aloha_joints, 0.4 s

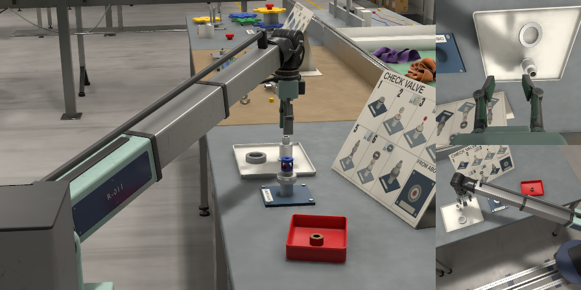R joints 34 100 256 256 0 -100 55, 839 -541 119, 0 0 -100, 100 1 0, 54. Torso joints 590. Base. Camera -1020 -263 673, 95 -5 -31, -6 -100 -2
[0.602, 1.744, 0.256, 0.256, 0.003, -1.745, 0.963, 0.56, 0.590, 0.000, 0.000, 0.000]

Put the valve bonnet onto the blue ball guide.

[0.575, 1.714, 0.281, 0.281, 0.004, -1.712, 0.990, 0.56, 0.590, 0.000, 0.000, 0.000]
